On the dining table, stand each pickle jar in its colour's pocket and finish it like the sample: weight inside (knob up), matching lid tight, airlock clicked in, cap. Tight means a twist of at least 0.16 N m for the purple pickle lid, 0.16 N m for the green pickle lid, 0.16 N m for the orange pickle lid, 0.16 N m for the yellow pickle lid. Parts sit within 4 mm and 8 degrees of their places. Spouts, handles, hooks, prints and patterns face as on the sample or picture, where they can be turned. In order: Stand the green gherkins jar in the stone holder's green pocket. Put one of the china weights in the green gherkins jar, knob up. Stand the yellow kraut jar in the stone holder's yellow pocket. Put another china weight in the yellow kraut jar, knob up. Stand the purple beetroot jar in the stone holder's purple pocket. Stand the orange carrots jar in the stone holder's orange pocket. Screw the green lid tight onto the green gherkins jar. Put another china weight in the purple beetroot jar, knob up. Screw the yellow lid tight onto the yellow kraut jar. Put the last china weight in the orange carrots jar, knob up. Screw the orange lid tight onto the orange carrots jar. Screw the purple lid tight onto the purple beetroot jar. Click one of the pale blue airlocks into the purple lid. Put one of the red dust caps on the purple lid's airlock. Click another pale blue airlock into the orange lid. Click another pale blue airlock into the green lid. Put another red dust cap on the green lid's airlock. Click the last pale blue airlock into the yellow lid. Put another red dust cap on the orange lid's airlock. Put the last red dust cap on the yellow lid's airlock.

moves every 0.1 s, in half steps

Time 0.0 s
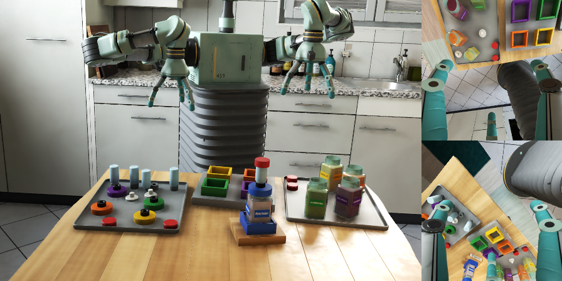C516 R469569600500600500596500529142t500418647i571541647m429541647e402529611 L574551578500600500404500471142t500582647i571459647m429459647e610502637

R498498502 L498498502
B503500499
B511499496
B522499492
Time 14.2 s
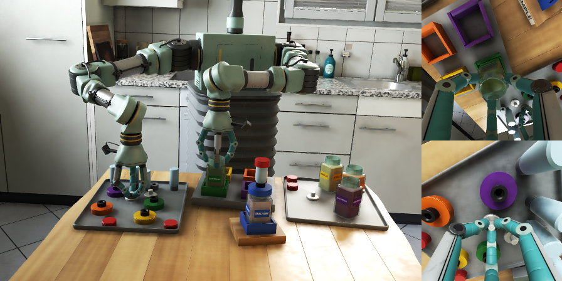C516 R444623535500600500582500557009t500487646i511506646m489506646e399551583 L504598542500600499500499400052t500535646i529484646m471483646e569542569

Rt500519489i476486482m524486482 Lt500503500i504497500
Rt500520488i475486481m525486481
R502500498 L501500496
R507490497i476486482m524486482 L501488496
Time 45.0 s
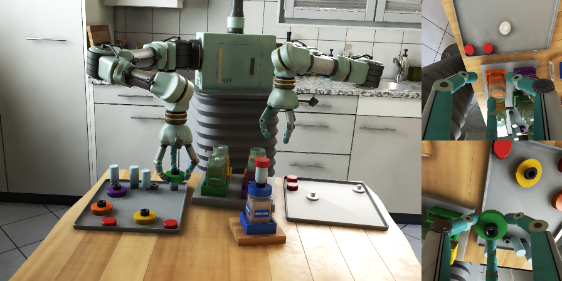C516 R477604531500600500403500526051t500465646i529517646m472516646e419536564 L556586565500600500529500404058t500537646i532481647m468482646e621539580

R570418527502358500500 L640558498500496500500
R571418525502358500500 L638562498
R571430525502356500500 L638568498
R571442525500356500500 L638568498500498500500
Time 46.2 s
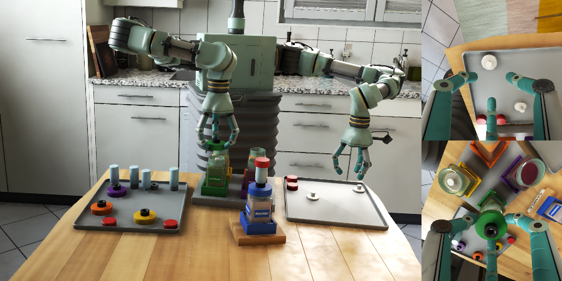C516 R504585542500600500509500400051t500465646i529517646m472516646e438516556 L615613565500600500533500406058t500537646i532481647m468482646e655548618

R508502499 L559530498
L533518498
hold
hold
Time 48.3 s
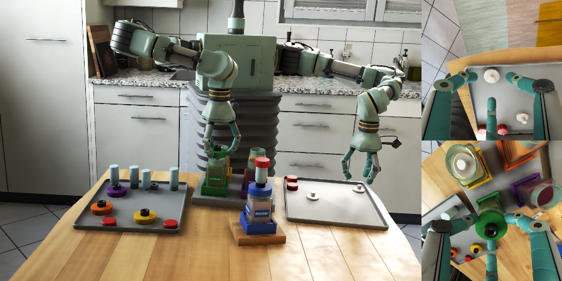C516 R504592542500600500548500412051t500465646i529517646m472516646e439517555 L621616565500600500533500406058t500537646i532481647m468482646e657549621

R501528496500494500500
R499520496500540500500
R499514496500590500500
R499508496500630500500
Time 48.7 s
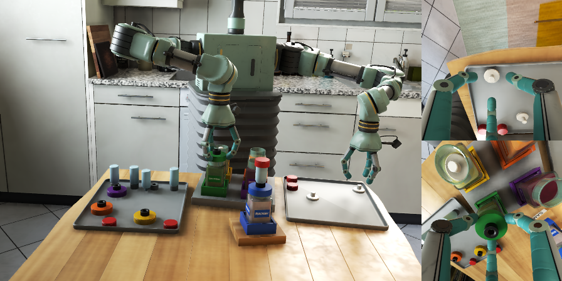C516 R504594542500600500531500405051t500465646i529517646m472517646e439520555 L621615565500600500533500406058t500537646i532481647m468482646e657549621

R499508496500652500500
R497508495500662500500
R497508495500664500500
R497508495500666500500
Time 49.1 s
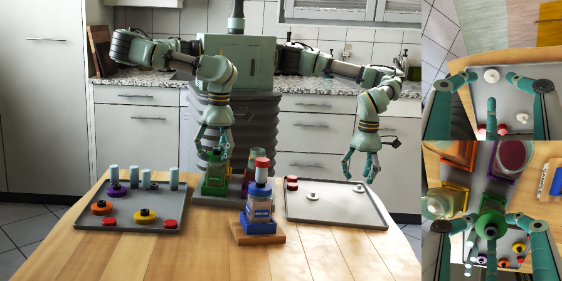C516 R504594542500600500454500411051t500465646i529517646m472516646e438523555 L621616565500600500533500406058t500537646i532481647m468482646e657549621

R498508498500666500500
R498508498498666500500
R498508498498666500500
R498508498500666500500
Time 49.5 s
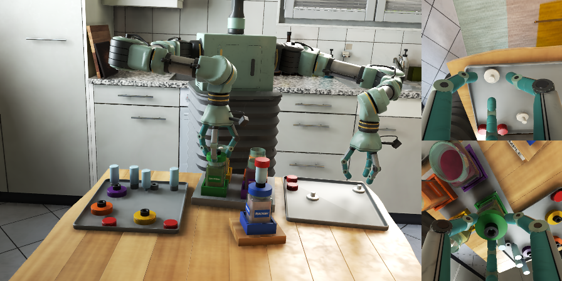C516 R504594542500600500404500473051t500465646i529517646m472517646e437528555 L621616565500600500533500406058t500537646i532481647m468482646e657549621

R498508498500668500500
R498508498500668500500
R498508498500668500500
R498510498500666500500
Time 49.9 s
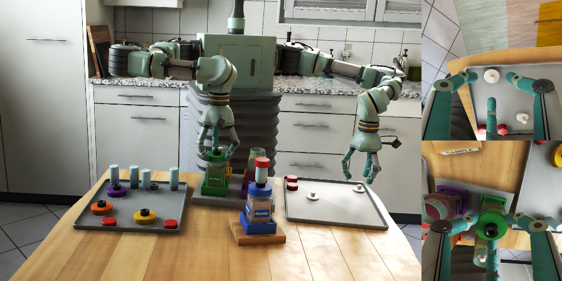C516 R504594543500600500415500553051t500465646i529517646m472516646e436533555 L621616565500600500533500406058t500537646i532481647m468482646e657549621

R498508498502666500500
R499508496502666500500
R499508496502668500500e495546505
R499508496502668500500
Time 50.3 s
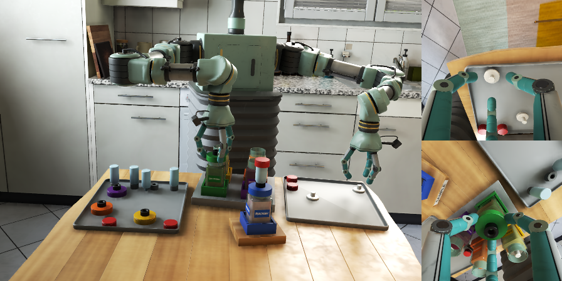C516 R504594542500600500482500598051t500465646i529517646m472517646e437539555 L621616565500600500533500406058t500537646i532481647m468482646e657549621

R500510498500668500500
R501510496500666500500
R501510496500666500500
R499508496502666500500
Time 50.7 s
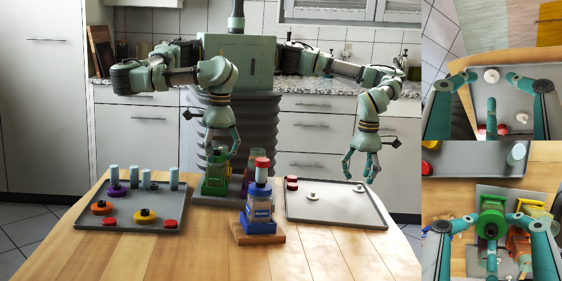C516 R505595542500600499560501580051t500465646i529517646m472517646e438546555 L621616565500600500533500406058t500537646i532481647m468482646e657549621

R499508496502666500500e499534506
R499508496502666500500e497524506
R499510496500666500500e495518505
R499508496500668500500
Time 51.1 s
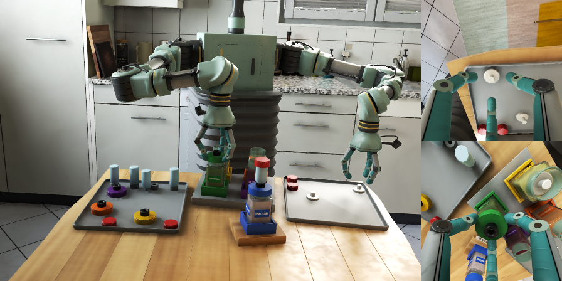C516 R505595542499600500599501510051t500465646i529517646m472517646e439550556 L621616565500600500533500406058t500537646i532481647m468482646e657549621

R499510496500660500500
R499508496500622498500
hold
R498508498
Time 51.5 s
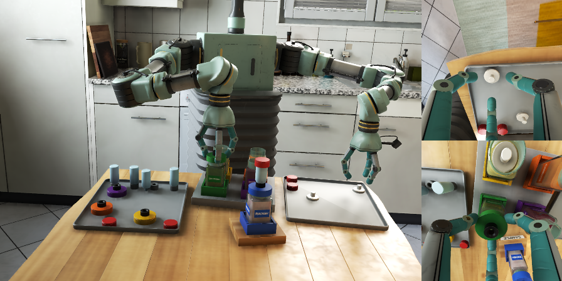C516 R505595542500600500588500452051t500465646i529517646m472517646e440554556 L621616565500600500533500406058t500537646i532481647m468482646e657549621

R498508498500514500500
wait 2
Ri479487491m518488493
Rt500512496i484490494m514491495
R498504500t500504499i494497499m505497499
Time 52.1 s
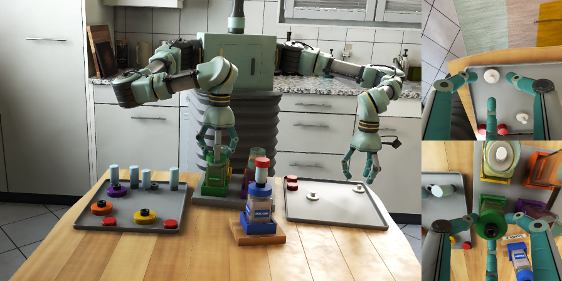C516 R505595542500600500586500449051t500465646i529517646m472517646e440555556 L621616565500600500533500406058t500537646i532481647m468482646e657549621

R496502499500498500500t500499500i501500500m500501500
Rt500498500i502501500m498501500
R498502500500492500500t500497500i503501500m498501500
R498502500500472500500t500496500i503501500m497501500
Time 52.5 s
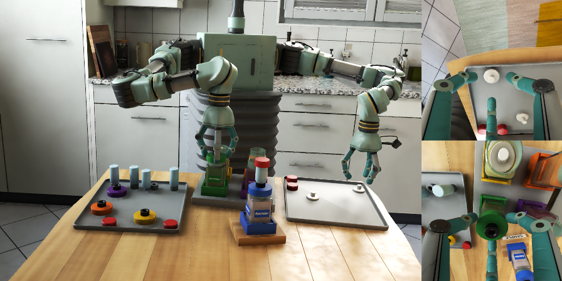C516 R504595542500600500587500451058t500462646i532519646m469519646e439554556 L621616565500600500533500406058t500537646i532481647m468482646e657549621

R498502498500446500500i503501500
R498502498502410500500i502501500m498501500
R501502496502380500500
R501502496502360500500m499501500
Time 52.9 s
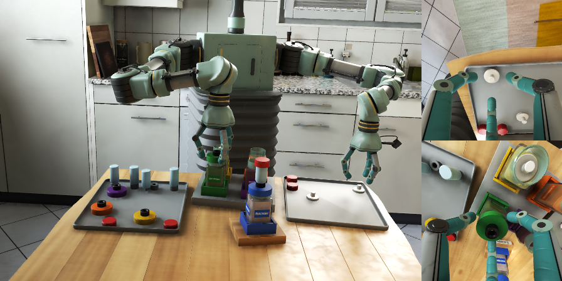C516 R504595542499600500600501492062t500460646i534519646m467519646e439551556 L621616565500600500533500406058t500537646i532481647m468482646e657549621

R501502496500348500500m498501500
R501502496500344500500i501501500
R500504498500342500500t500499500m498501500
R498504498502342500500
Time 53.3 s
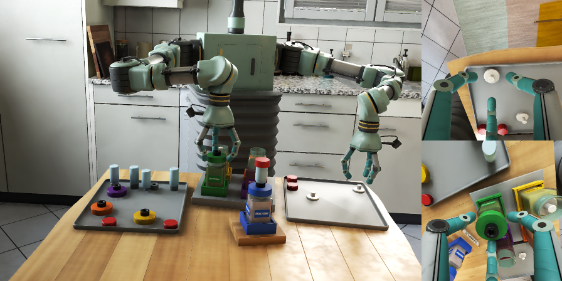C516 R504595542500600500582501557064t500460646i535520646m466520646e437544555 L621616565500600500533500406058t500537646i532481647m468482646e657549621

R499504496502342500500
R499502496502342500500i501500501
R499502496502342500500
R501502496500342500500
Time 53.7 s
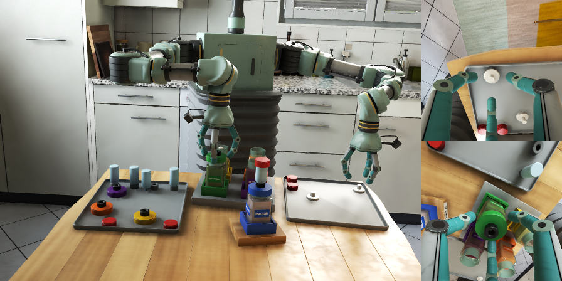C516 R504595542499600500517500599066t500459646i536520647m465521646e437538555 L621616565500600500533500406058t500537646i532481647m468482646e657549621

R501502496500342500500
R501502496500342500500
R500502498502342500500
R498502498502342500500
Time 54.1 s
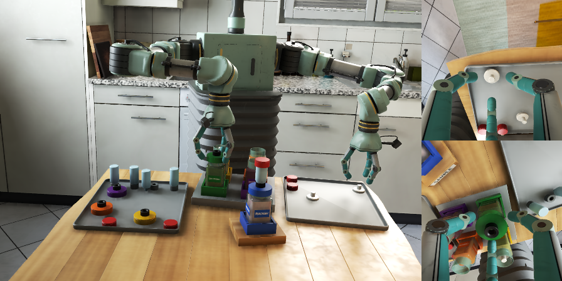C516 R504595542499600500433500575066t500459646i536520647m465521646e437532555 L621616565500600500533500406058t500537646i532481647m468482646e657549621

R498504498502350500500
R499504496502386500500
hold
hold
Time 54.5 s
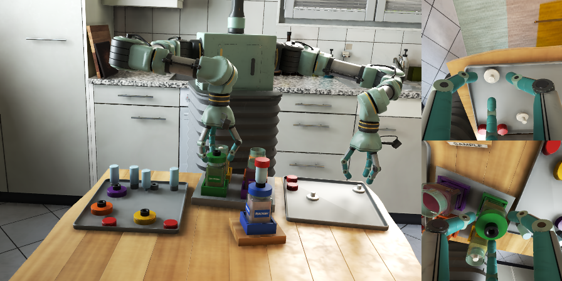C516 R504595542499600500404499527066t500459646i536520647m465521646e438528555 L621616565500600500533500406058t500537646i532481647m468482646e657549621

hold
hold
hold
Rt500503501i496498500m503498501
R501502496500502498500t500504501i495498500
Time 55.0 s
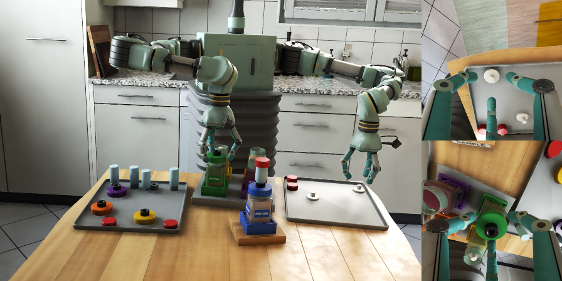C516 R504595542499600500403499524063t500460647i534519647m466520647e438528555 L621616565500600500533500406058t500537646i532481647m468482646e657549621

R501502496500504498500t500504500m504497500
R500504498500510498500t500505500i495498500m505497500
R498504498500528500500t500509498i489493497m511493497
R498504498500554500500t500519494i476486490m523487490e489510504
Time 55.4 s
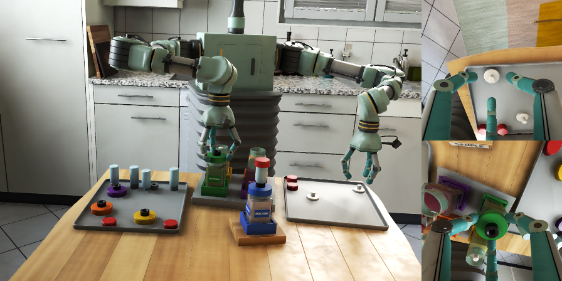C516 R504595542500600500405500531053t500465647i530517647m471517646e437528555 L621616565500600500533500406058t500537646i532481647m468482646e657549621

R499504496500592500500t500526490i468482483m530482484
R499504496500624500500t500521492i473486487m525485488
R499502496500646500500t500518494i477488490m521487491
R499502496500658500500t500516495i480489492m519488492
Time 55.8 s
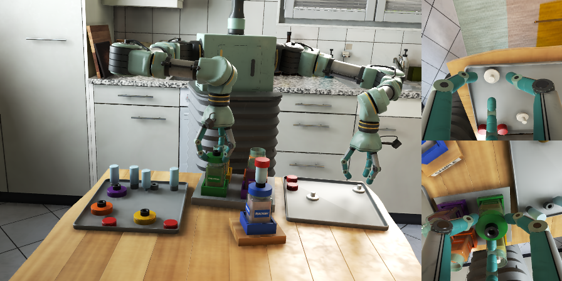C516 R504595542500600500431500572051t500466646i529517646m471517646e437532555 L621616565500600500533500406058t500537646i532481647m468482646e657549621

R499504496500664500500t500515495i481490493m518489493
R499504496500666500500t500514495i482490493m517489493
R499504496500666500500t500514496m516490494
R499504496500666500500i483491494
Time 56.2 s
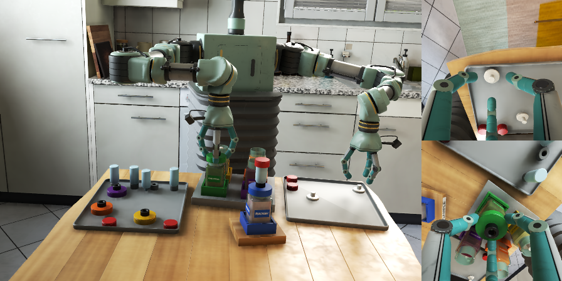C516 R504595542500600500516500599051t500466646i529517646m471517646e437538555 L621616565500600500533500406058t500537646i532481647m468482646e657549621

R499504496500666500500e497546506
R500504498500666500500
R498506498500666500500
R498506498500666500500
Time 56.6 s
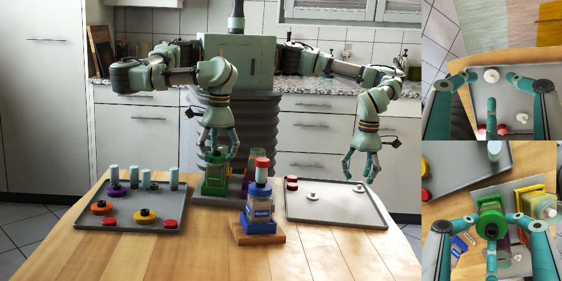C516 R504595542500600500584500554051t500466646i529517646m471517646e437545555 L621616565500600500533500406058t500537646i532481647m468482646e657549621

R498506498500664500500
R499506496500664500500t500512496i484491494m515490494
R501506496500664500500
R499506496500658500500
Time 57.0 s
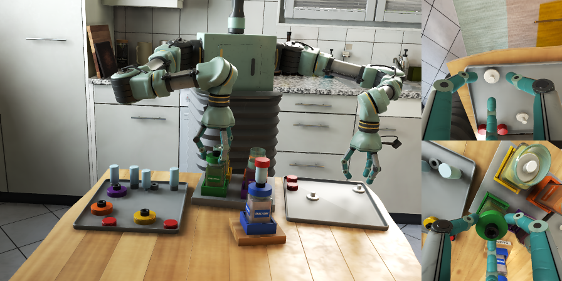C516 R504595542500600500599500485052t500466646i529517646m471517646e438551556 L621616565500600500533500406058t500537646i532481647m468482646e657549621

R498506498500620500500
R498506498500574500500t500513496i483490494m516489494
hold
hold
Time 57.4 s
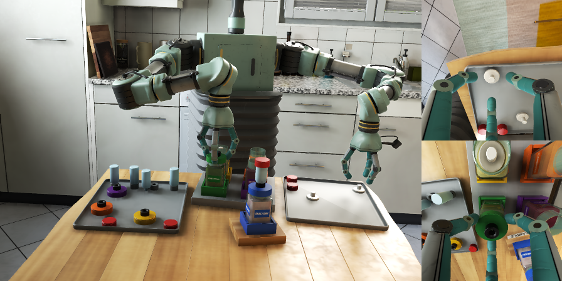C516 R504595542500600500578500438051t500466646i529517646m471517646e439556557 L621616565500600500533500406058t500537646i532481647m468482646e657549621

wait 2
R499504496t500510497i487492495m513491495
R499502496t500503499i495497499m504497499
R499502496500494500500t500499500i501500500m499500500
R499502496500490500500t500498500i502501500m498501500
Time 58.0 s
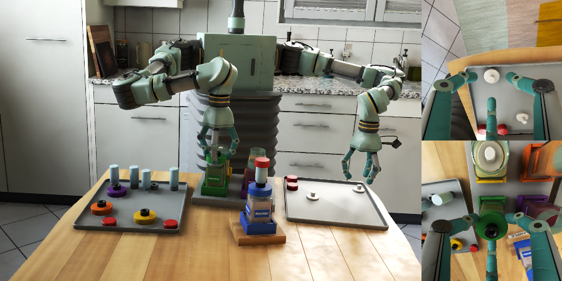C516 R504595542500600500578500437053t500465646i530517646m470518646e440556557 L621616565500600500533500406058t500537646i532481647m468482646e657549621

R499502496500470500500t500497500i502502500m497502500
R498502498500444500500t500496500i503502500m497502500
R498502498502404500500t500496500i505502500m496502500
R500502498502370500500i504501500
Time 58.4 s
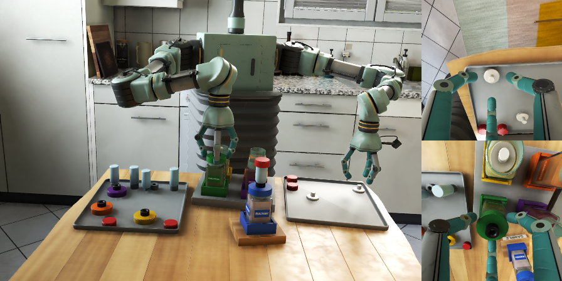C516 R504595542500600500590500456062t500461646i533520647m467520646e439554556 L621616565500600500533500406058t500537646i532481647m468482646e657549621

R501502496502346500500
R501504496500334500500
R501504496500330500500
R501502496500326500500
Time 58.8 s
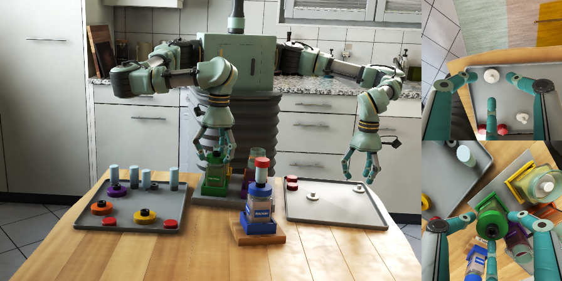C516 R504595542499600500595501533065t500460646i536520646m465520646e438547555 L621616565500600500533500406058t500537646i532481647m468482646e657549621

R498502498502326500500
R498502498502326500500
R499502496502326500500
R499504496502326500500
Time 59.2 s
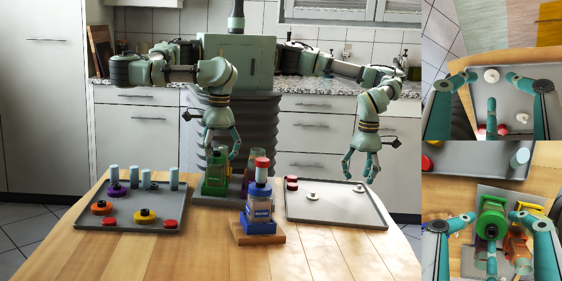C516 R504595542499600500535500594065t500460646i536520646m465520646e437539555 L621616565500600500533500406058t500537646i532481647m468482646e657549621

R501504496502326500500e487456502
R501504496502326500500
R501502496500324500500
R501502496500324500500
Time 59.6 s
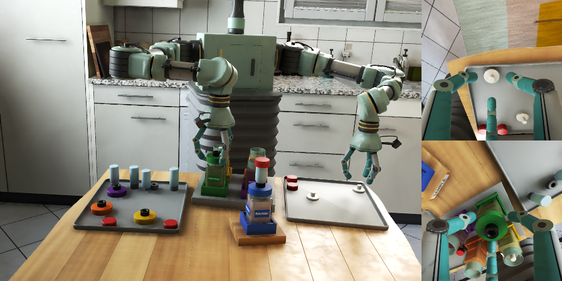C516 R504595542499600500450500587065t500460646i536520646m465520646e437534555 L621616565500600500533500406058t500537646i532481647m468482646e657549621

R498502498500324500500
R498502498502326500500
R498502498502326500500
R501502496502334500500
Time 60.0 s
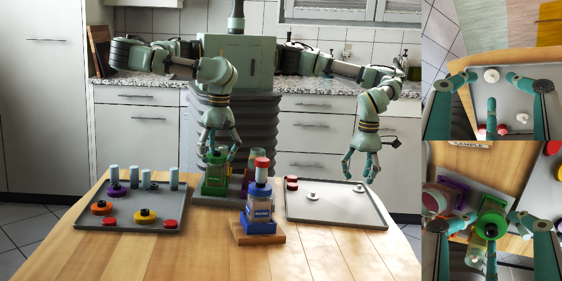C516 R504595542499600500401499517065t500460646i536520646m465520646e438528555 L621616565500600500533500406058t500537646i532481647m468482646e657549621

R501502496502374500500
R501504496500422500500
hold
hold
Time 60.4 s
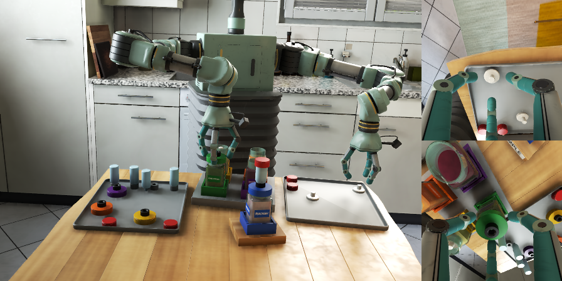C516 R504595542499600500407499464065t500460646i536520646m465520646e438525555 L621616565500600500533500406058t500537646i532481647m468482646e657549621

hold
hold
Rt500503500i496498500m503498500 Lt500496500i496502500m503502500
R499502496502502500500t500504500m504498500 Lt500489500i489506500m510506500
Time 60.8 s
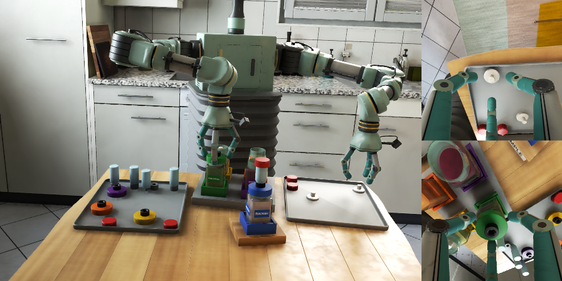C516 R504595542500600499407499462064t500460646i535520646m465520646e438524555 L621616565500600500533500406057t500536646i531482647m468482646e657549621

R499502496502504500500i496498500 Lt500489500i489506500m510506500
R499502496502510500500t500504500i496498500m504498500 L499504496t500489500i490506500m510506500
R501502496500528500500t500500501i499499500m501499500 L498510498t500496499i494504498m505503498
R501504496500554500500t500509498i488493497m511493497 L496518497t500485494i480512490m519511491
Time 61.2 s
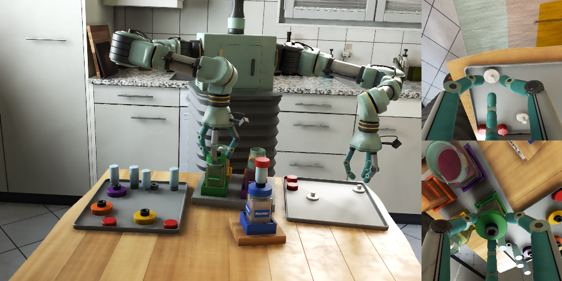C516 R504595542499600500406499466056t500464646i531518647m469518646e438525555 L621616565500600500533500406031t500524646i520488647m479488646e657549621

R501504496500586500500t500521493i474485489m525485489 L496532497t500498500i497502499m503502499
R498504498500614498500t500530487i464480479m535479480 L496542497t500488495i485509492m515508493
R498504498500632498500t500525490i468483483m531482484 L496544497t500505504i508495505m493496505
R498504498500642500500t500522492i472485487m527484487 L497536495t500497499i496502499m504502499
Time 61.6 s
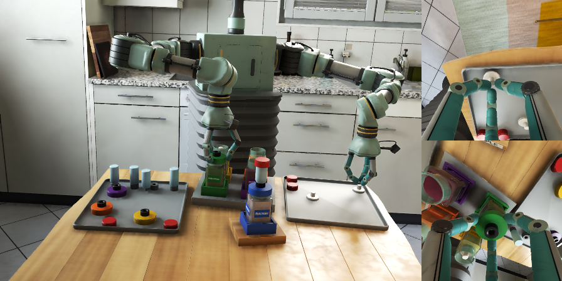C516 R504595542500600500401500513051t500466646i529516646m471517646e438528555 L621620565500600500533500406007t500514643i508495641m491495642e657551621

R499504496500646500500t500519493i475487489m524486489 L498524498t500507503i510494505m491495505
R499504496500648500500t500517494i477488490m522487490 L499514496t500504502
R499504496500648500500t500516494i478489491m521488491 Li508496503
R499504496500648500500t500516495i479490492m520488492
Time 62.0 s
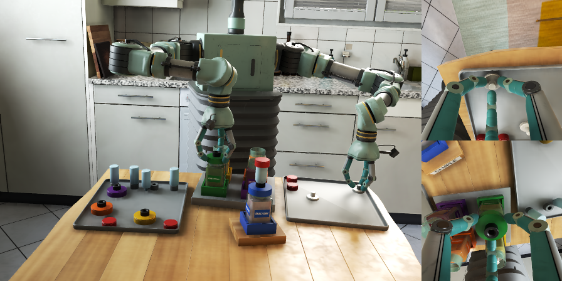C516 R504595542500600500436500577051t500466646i529516646m471517646e437532555 L621623565500600500533500406024t500521647i517490646m483490646e656553621

R499504496500648500500 Li501499501
R499504496500648500500e491534505
R499504496500648500500
R499506496500646500500
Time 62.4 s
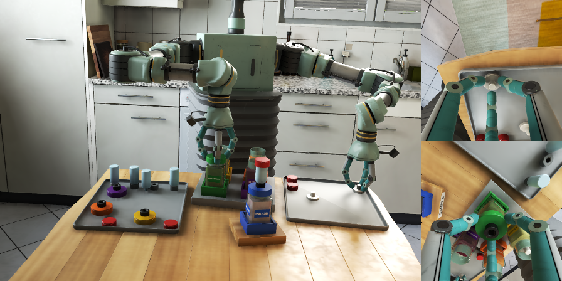C516 R504596542500600500505500600051t500466646i529516646m471517646e437538555 L621623565500600500533500406026t500521647i518489647m482490646e656553621

R499506496500646500500
R499506496500646500500t500515495i480489492m520489492
R499506496500648502500i481489492
R499506496500648502500t500514495m520489492
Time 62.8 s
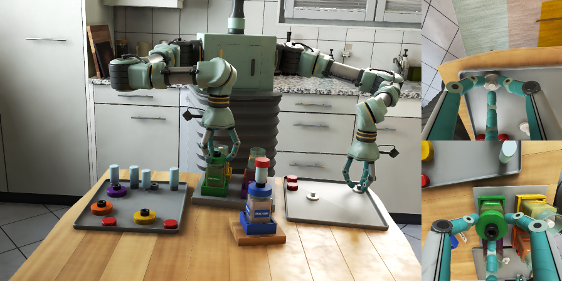C516 R504596542500600500571500571051t500466646i529517646m471517646e437543555 L621623565500600500533500406026t500521647i518489647m482490647e656553621

R499506496500648500500
R499506496500640500500
R498506498500606500500t500515495i477490491m520487491
R498504498500566500500t500516495i475490490m520485491
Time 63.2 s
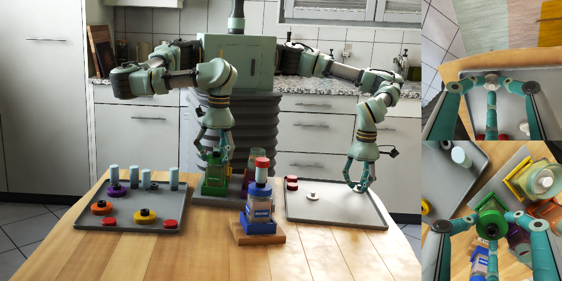C516 R504596542500600500599500515051t500467646i531515646m473519645e438549556 L621623565500600500533500406026t500521647i518489647m482490647e656553621

Ri473491490m519483491
Rt500517494
Ri472494490m515480492
hold
Rt500516494i472496490m513480492
